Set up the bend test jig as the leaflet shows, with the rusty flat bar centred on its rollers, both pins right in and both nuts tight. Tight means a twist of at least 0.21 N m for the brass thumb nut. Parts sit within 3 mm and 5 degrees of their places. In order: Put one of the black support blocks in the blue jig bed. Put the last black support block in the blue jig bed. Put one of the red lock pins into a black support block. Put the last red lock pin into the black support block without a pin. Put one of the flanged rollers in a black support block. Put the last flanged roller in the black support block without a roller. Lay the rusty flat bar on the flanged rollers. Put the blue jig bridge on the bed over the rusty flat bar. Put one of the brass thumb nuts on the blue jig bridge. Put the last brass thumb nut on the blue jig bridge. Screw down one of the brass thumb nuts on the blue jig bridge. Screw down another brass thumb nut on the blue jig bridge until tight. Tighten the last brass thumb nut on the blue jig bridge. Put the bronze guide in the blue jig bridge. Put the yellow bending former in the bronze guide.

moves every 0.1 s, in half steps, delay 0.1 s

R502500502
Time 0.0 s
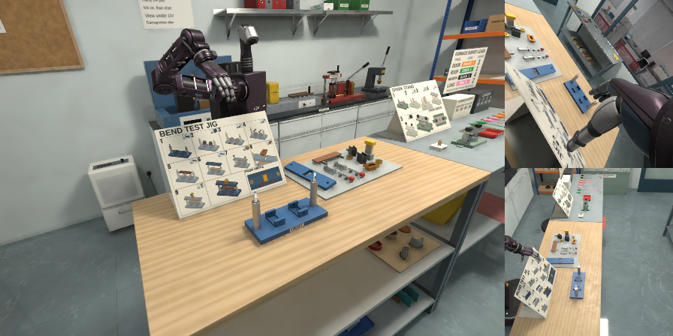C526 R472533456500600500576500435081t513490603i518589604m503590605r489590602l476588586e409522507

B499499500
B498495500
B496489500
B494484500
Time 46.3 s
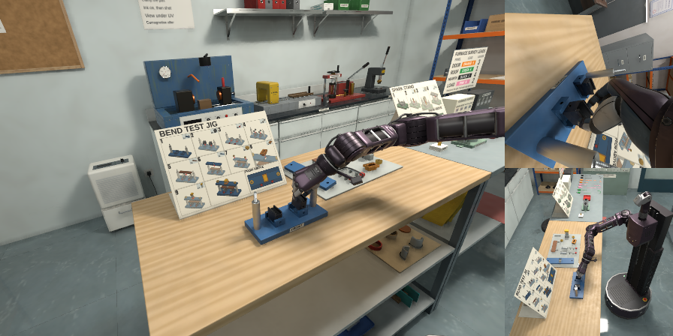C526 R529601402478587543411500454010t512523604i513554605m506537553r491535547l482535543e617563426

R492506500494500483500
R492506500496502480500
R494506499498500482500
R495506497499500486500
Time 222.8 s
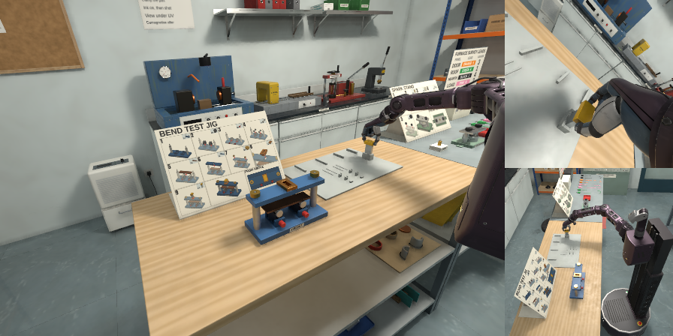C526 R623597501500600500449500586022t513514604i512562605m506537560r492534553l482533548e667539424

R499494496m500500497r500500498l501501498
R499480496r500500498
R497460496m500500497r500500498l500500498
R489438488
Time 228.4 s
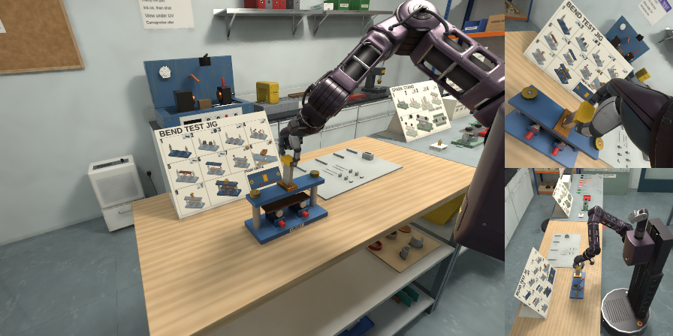C526 R520567397495600505453493588023t512514605i512561605m506538553r491536547l482535543e587495403

R495510507491500496500
R497512507491500496500
R498518502
R498524500498500498500
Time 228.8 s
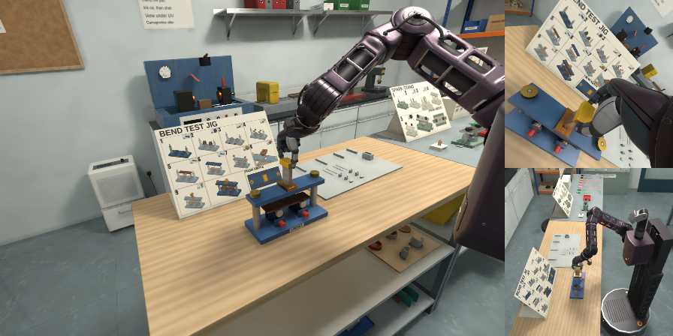C526 R519570399498600499453500588023t512514605i512561605m506538553r491536547l482535543e587498406

R498528498
R500530498
R502528498500500500500
R502524498e490510500
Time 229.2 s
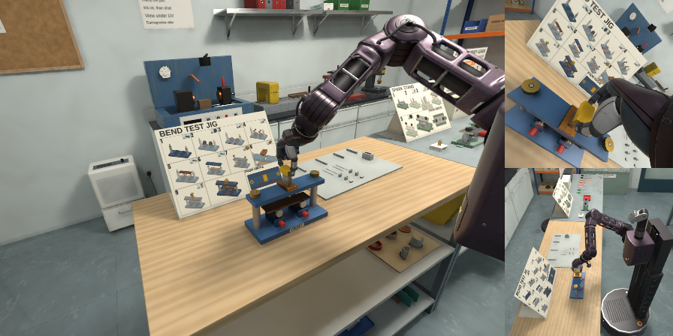C526 R519576399498600499453500588023t512514605i512561605m506538553r491536547l482535543e585501407

R502520498e491506498
R502516498t502518496
R500510498
R500506498
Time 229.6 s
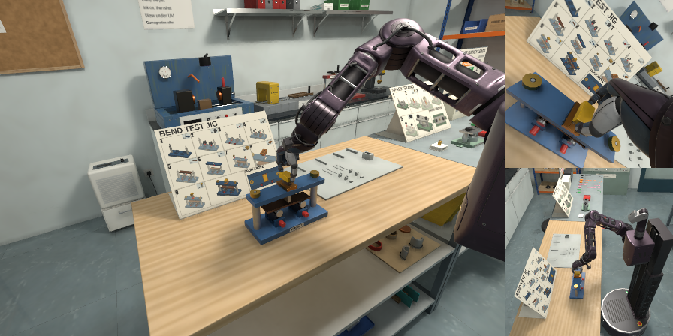C526 R519580399498600499453500588023t512514605i512561605m506538553r491536547l482535543e583503406

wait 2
R502500498t501513498i502487497
Rt500504499i500496499
Rt500499500i500501500
Rt500497500i500503500
Rt500495500i500505500
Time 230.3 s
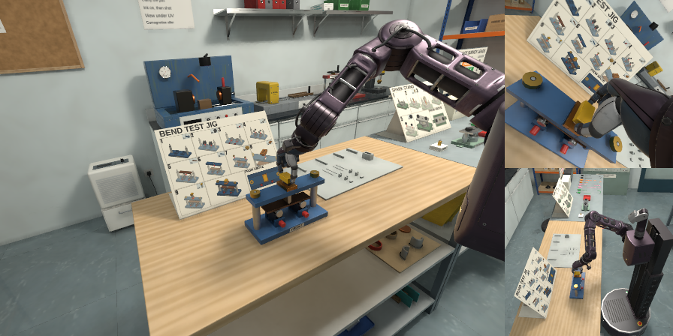C526 R519581399498600499453500588026t513512605i512563605m506538553r491536547l482535543e583503407

R500496498t500492500i500509500m500499504r500500501l500500501
R499480496t500496500i500507500m500500505r500498505l500498504
R501460496t500499500i501504500m500500505r500499504l500499504
R512438487i501500500m500500505l500499502
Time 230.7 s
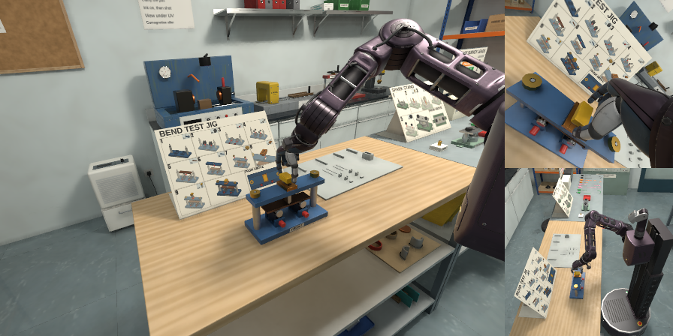C526 R519577399498600499453500588035t512507605i512571605m506538558r491534551l482533546e584501406

R526430476r500500502l500500501
R548440455m500499503l501500501e537450482
R567458437l500500502e536448478
R572474432r500500502l501500501e531450471
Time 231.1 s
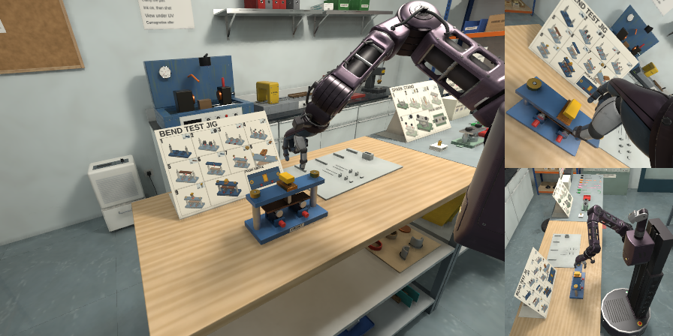C526 R527566391498600499453500588033t513508605i513571605m506537562r491534553l482533548e591492403

R565484438l500500501e527450462
R553490450r500500502l501500501e521458463
R541494461e515472474
R522498479l500500501e508488488
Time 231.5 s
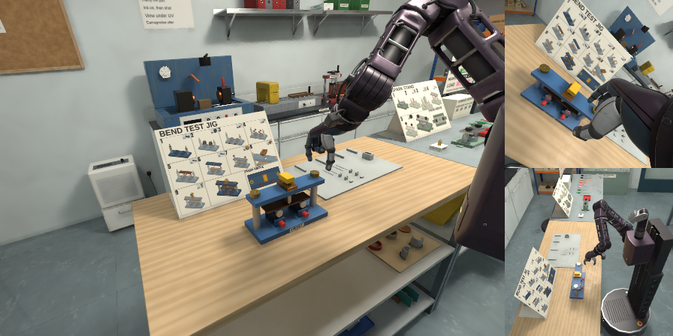C526 R538563381498600499453500588033t513508605i513571605m506536562r491534555l482533549e596484397

R509500492
hold
hold
hold
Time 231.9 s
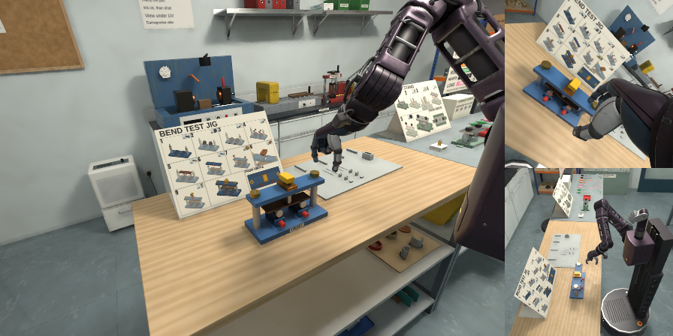C526 R539563381498600499453500588033t513508605i513571605m506536562r491534555l482533550e596483397

hold
hold
hold
hold
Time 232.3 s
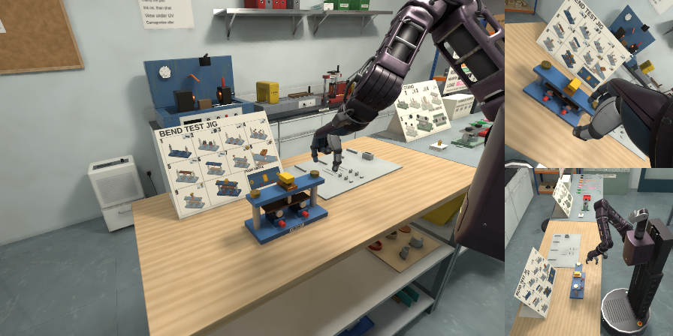C526 R539563381498600499453500588033t513508605i513571605m506536562r491534555l482533550e596483397

hold
hold
hold
hold
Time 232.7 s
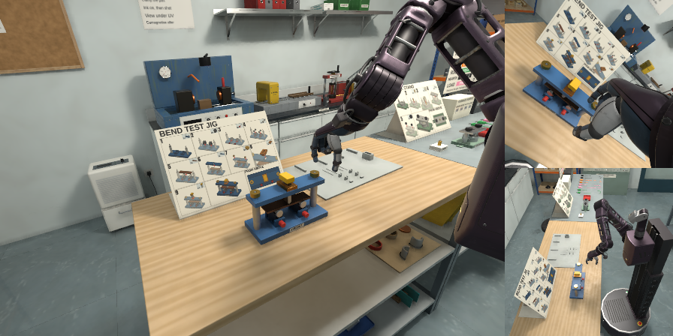C526 R539563381498600499453500588033t513508605i513571605m506536562r491534555l482533550e596483397

done
